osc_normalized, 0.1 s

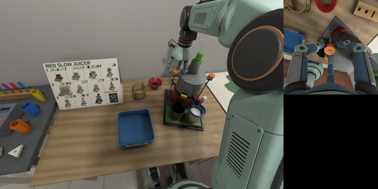R 507 -53 252, 1 0 -100, -16 -99 0, 40, tips 0 -27 146, 25 15 147, -24 14 147. Base. Head -8 51. Camera 56 199 644, 62 -9 -78, -14 -99 0

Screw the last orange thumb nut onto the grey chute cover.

[0.000, 0.000, 0.000, -0.013, -0.007, 0.330, 0.45, 0.000, 0.000, 0.000, 0.000, 0.000, 0.000, 0.000, 0.000, 0.000, 0.000, 0.000, 0.000, 0.000, 0.000]
